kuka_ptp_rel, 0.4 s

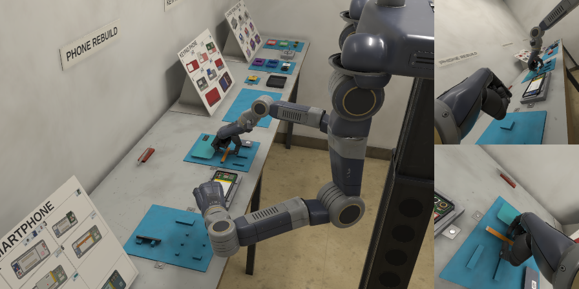R joints 4 -2 3 93 7 -53 -11, 469 -225 12, 3 0 -100, 100 3 3, 8, tips 17 31 106, 18 64 108, 6 43 75, -10 40 66, -22 39 60. L joints 11 0 23 79 83 -94 -102, 409 156 92, 35 -64 -68, -32 60 -73, 0, tips 21 -44 80, 17 -46 124, 6 -44 74, -10 -40 66, -23 -39 60. Torso joints 689. Base. Camera 120 1131 849, 24 -84 -49, -96 -28 2

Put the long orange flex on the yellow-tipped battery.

R: PTP_REL {A1 0.06, A2 -0.03, A3 0.08, A4 -0.62, A5 0.16, A6 0.63, A7 -0.26}
R: GRIP(7.9)
